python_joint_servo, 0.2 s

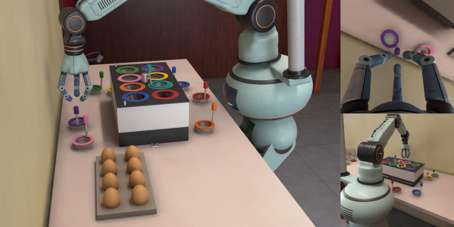R joints -11 51 60 -6 59 -71, 639 114 134, 5 -6 -100, 8 100 -5, 29, tips 0 -22 147, 20 11 147, -19 11 146. Torso joints 284. Base. Camera 584 1468 655, -17 -90 -41, -98 19 -1
arm.servo_j([-0.199, 0.890, 1.052, -0.105, 1.035, -1.246])
arm.gripper.move(0.029)
arm.move_thumb(0.000, -0.022, 0.147)
arm.move_index(0.020, 0.011, 0.147)
arm.move_middle(-0.019, 0.011, 0.146)
torso.move(0.284)
base.move(0.000, 0.000, 0.000)

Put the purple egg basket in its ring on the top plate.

arm.servo_j([-0.199, 0.892, 1.071, -0.115, 0.999, -1.248])
arm.move_index(0.020, 0.011, 0.146)
arm.move_middle(-0.020, 0.012, 0.147)
